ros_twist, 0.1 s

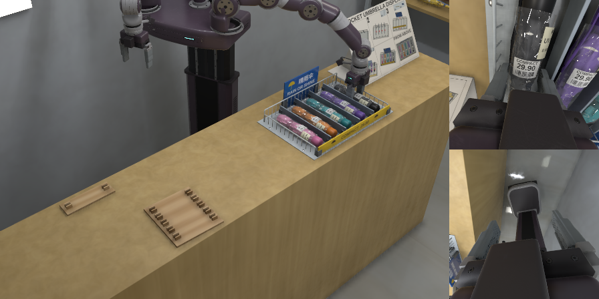R 346 -38 1209, 0 0 -100, 0 -100 0, 94. L -135 682 979, -1 0 -100, 92 -39 -1, 53. Base. Camera 1819 1100 2277, -68 -36 -63, -46 89 -1

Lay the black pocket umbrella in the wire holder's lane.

right_twist: {linear: {x: 0.000, y: 0.000, z: 0.000}, angular: {x: 0.00, y: 0.00, z: 0.00}}
right_gripper: {position: 0.094}
left_twist: {linear: {x: 0.001, y: 0.004, z: 0.116}, angular: {x: 0.00, y: 0.00, z: 0.00}}
left_gripper: {position: 0.053}
cmd_vel: {linear: {x: 0.000, y: 0.000}, angular: {z: 0.00}}
